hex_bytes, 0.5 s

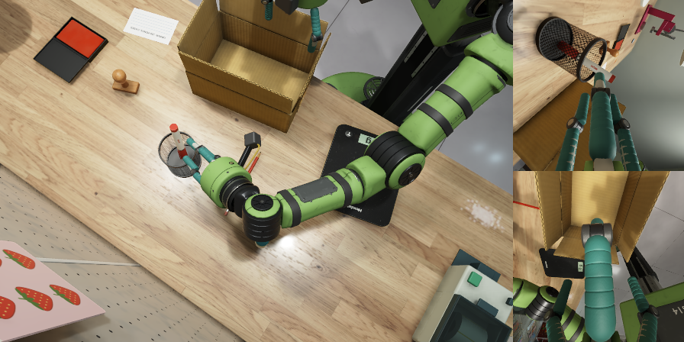R 86 617 439, 0 100 0, -32 0 95, 102. L -117 757 236, -58 49 65, -77 -58 -26, 33. Camera 897, 1 97 25, 100 -1 0

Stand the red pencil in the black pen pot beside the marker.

7FF7FE8008008007FF0019246CE762B83A519ABAD1
